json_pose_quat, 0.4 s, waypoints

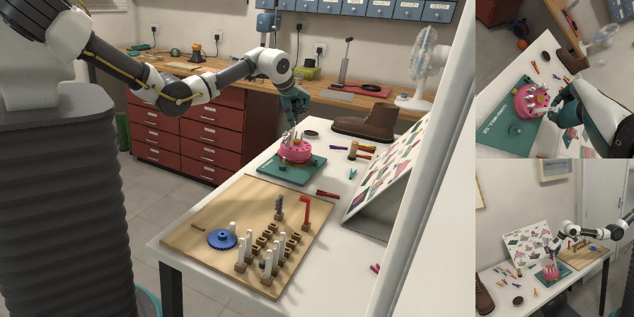R 683 -173 168, 10 -24 -97, 90 43 -1, 1, tips 15 36 124, 16 59 125, 7 45 63, -11 42 56, -22 41 51. Base. Camera -8 -953 535, 47 76 -45, 86 -51 5
{"arm": {"position": [0.683, -0.173, 0.168], "rotation": [0.108, 0.528, 0.839, -0.075], "gripper": 0.001, "thumb": [0.015, 0.036, 0.124], "index": [0.016, 0.059, 0.125], "middle": [0.007, 0.045, 0.063], "ring": [-0.011, 0.042, 0.056], "little": [-0.022, 0.041, 0.051]}, "base": [0.000, 0.000, 0.000]}

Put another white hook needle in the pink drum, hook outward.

{"arm": {"position": [0.683, -0.173, 0.164], "rotation": [0.108, 0.529, 0.839, -0.070], "gripper": 0.000, "thumb": [0.017, 0.052, 0.118], "index": [0.018, 0.043, 0.119], "ring": [-0.011, 0.043, 0.056], "little": [-0.021, 0.041, 0.051]}}
